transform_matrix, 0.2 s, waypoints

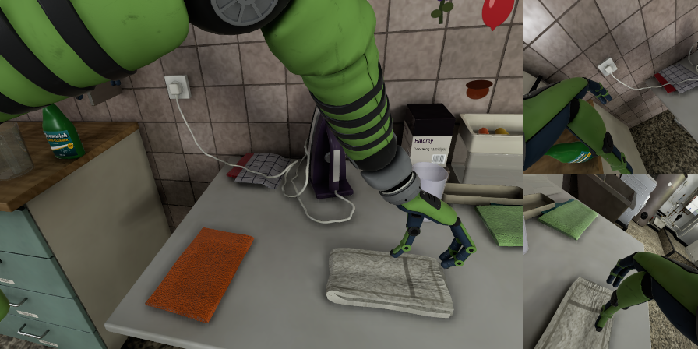R 459 -813 832, 0 2 -100, -5 -100 -2, 70, tips 15 -1 145, 24 84 143, 6 84 143. L 654 -24 1116, 0 0 -100, -100 0 0, 118, tips 15 27 141, 23 -110 144, 6 -110 144. Camera -40 -685 1290, 82 28 -49, 26 -96 -10
right matrix: 0.999 -0.047 0.004 0.459 -0.047 -0.999 0.018 -0.813 0.003 -0.018 -1.000 0.832; gripper: 0.070; thumb: 0.015 -0.001 0.145; index: 0.024 0.084 0.143; middle: 0.006 0.084 0.143
left matrix: 0.000 -1.000 -0.002 0.654 -1.000 0.000 0.002 -0.024 -0.002 0.002 -1.000 1.116; gripper: 0.118; thumb: 0.015 0.027 0.141; index: 0.023 -0.110 0.144; middle: 0.006 -0.110 0.144

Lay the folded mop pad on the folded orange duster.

right matrix: 0.999 -0.038 0.005 0.465 -0.038 -0.998 -0.051 -0.746 0.007 0.051 -0.999 0.827; thumb: 0.015 -0.002 0.144
left matrix: 0.000 -1.000 -0.001 0.654 -1.000 0.000 0.001 -0.024 -0.001 0.001 -1.000 1.116
